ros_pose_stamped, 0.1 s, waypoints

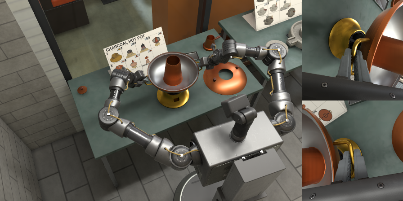R 640 -101 240, 51 29 -81, 0 -94 -33, 8. L 644 251 239, 24 -63 -74, -2 -77 64, 8. Base. Camera -397 496 1623, 54 -14 -83, -31 -95 -4
right_pose: {position: {x: 0.6398, y: -0.1007, z: 0.2400}, orientation: {x: -0.951, y: 0.044, z: -0.258, w: 0.164}}
right_gripper: {position: 0.0076}
left_pose: {position: {x: 0.6441, y: 0.2512, z: 0.2391}, orientation: {x: 0.933, y: 0.032, z: 0.115, w: 0.341}}
left_gripper: {position: 0.0076}
base: {forward: 0.0000, left: 0.0000, turn_left: 0.000}

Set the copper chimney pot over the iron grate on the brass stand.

right_pose: {position: {x: 0.6378, y: -0.1045, z: 0.2154}, orientation: {x: -0.950, y: 0.051, z: -0.260, w: 0.166}}
right_gripper: {position: 0.0003}
left_pose: {position: {x: 0.6450, y: 0.2479, z: 0.2164}, orientation: {x: 0.931, y: 0.038, z: 0.121, w: 0.342}}
left_gripper: {position: 0.0000}
base: {forward: -0.0002, left: 0.0000, turn_left: 0.000}
